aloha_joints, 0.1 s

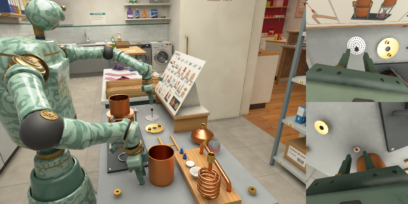R joints 62 69 -85 109 77 -73 -96, 431 -372 34, 19 -5 -98, 26 97 0, 35. L joints 96 31 -110 77 109 -74 53, 592 195 120, 15 -4 -99, -26 -96 0, 40. Torso joints 320. Base. Camera 355 -977 582, 19 91 -36, 98 -22 -3
[1.683, 0.534, -1.912, 1.340, 1.906, -1.289, 0.925, 0.36, 1.084, 1.201, -1.489, 1.896, 1.344, -1.278, -1.678, 0.32, 0.320, 0.000, 0.000, 0.000]

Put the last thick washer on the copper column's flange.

[1.683, 0.534, -1.912, 1.339, 1.906, -1.289, 0.924, 0.36, 1.079, 1.199, -1.490, 1.893, 1.336, -1.271, -1.676, 0.32, 0.320, 0.000, 0.000, 0.000]
